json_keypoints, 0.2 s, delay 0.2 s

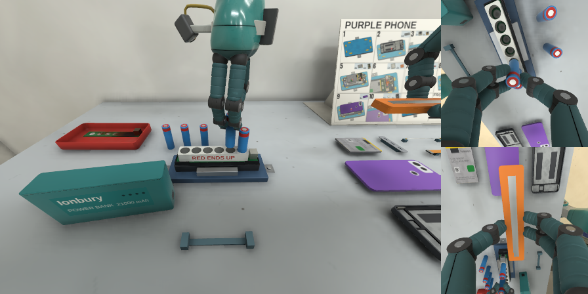R 367 -263 171, -1 1 -100, -100 -2 1, 18, tips 0 -18 145, 12 18 146, -12 18 146. L 415 -21 123, -2 1 -100, 93 -37 -2, 9, tips 0 14 146, 12 -14 147, -12 -10 146. Base. Head 0 38. Camera 191 0 236, 79 0 -62, 0 -100 0
{"right": {"points": [367.8, -264.0, 290.6, 386.1, -262.8, 170.5, 347.7, -263.4, 170.8], "thumb": [0.0, -18.0, 145.2], "index": [11.5, 17.5, 145.5], "middle": [-11.5, 17.5, 145.6]}, "left": {"points": [417.5, -22.6, 243.1, 428.3, -26.7, 122.9, 401.9, -16.0, 123.5], "thumb": [0.0, 13.9, 145.6], "index": [11.5, -13.5, 146.9], "middle": [-11.5, -10.0, 146.0]}, "base": [0.0, 0.0, 0.000], "head": [-0.002, 0.664]}

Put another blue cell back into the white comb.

{"right": {"points": [367.8, -264.0, 290.6, 378.8, -262.8, 170.5, 355.0, -263.2, 170.7], "thumb": [0.0, 12.7, 128.4], "index": [11.5, -5.7, 134.5], "middle": [-11.5, -5.7, 135.4]}, "left": {"points": [416.7, -21.5, 224.2, 422.8, -24.9, 104.0, 404.2, -17.6, 104.5], "thumb": [0.0, 9.1, 144.0], "index": [11.5, -7.1, 144.4], "middle": [-11.5, -8.3, 145.5]}, "base": [-0.2, 0.0, 0.000]}
